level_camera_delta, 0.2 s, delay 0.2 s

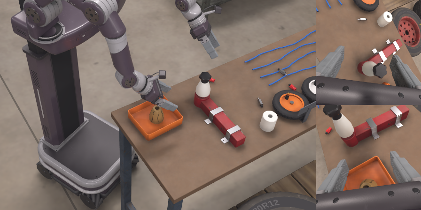R 105 1320 1200, 73 66 18, 24 1 -97, 86. L 277 1232 1384, 56 75 -35, -18 -30 -94, 94. Base. Camera 1461, 3 75 66, 100 -5 0

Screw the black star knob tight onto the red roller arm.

done
